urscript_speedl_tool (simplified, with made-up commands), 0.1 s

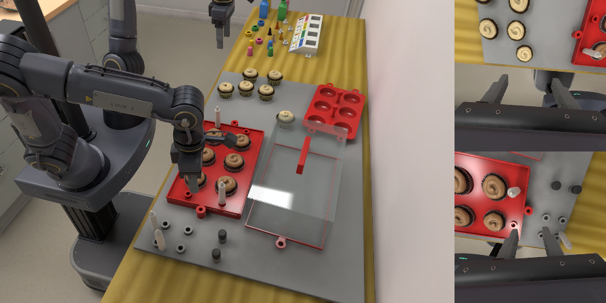R -77 627 503, 0 100 0, -1 0 -100, 40. L -11 539 1042, 0 100 0, -26 0 -97, 75. Base. Camera 800, 0 72 69, 100 0 0

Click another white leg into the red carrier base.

right: speedl(in_tool([-0.189, 0.093, 0.068, 0.00, 0.00, 0.00]), a=5)
right: rq_move(161)
left: speedl(in_tool([0.000, 0.000, 0.000, 0.00, 0.00, 0.00]), a=5)
left: rq_move(82)
set_base([0.000, 0.000, 0.00])
